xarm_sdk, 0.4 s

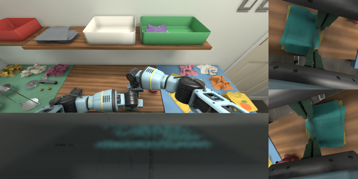R 453 -22 828, -13 -13 -98, 9 98 -15, 3. L 372 -13 821, 28 -15 -95, -9 -99 13, 4. Base. Head 0 54. Camera 82 0 1433, 58 0 -81, 0 -100 0
right.set_servo_cartesian([453.1, -22.0, 827.9, -171.5, -6.7, 173.6])
right.set_gripper_position(20)
left.set_servo_cartesian([372.1, -13.2, 821.3, 172.2, -16.9, -2.7])
left.set_gripper_position(30)
base.move(0.0, 0.0, 0.0)
head.move(0.1, 54.4)

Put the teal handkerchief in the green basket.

right.set_servo_cartesian([452.8, -20.0, 829.9, -171.7, -6.7, 173.9])
right.set_gripper_position(0)
left.set_servo_cartesian([372.1, -13.2, 825.3, 172.2, -16.8, -2.7])
left.set_gripper_position(0)
base.move(0.2, -0.2, 0.0)
head.move(0.0, 54.3)
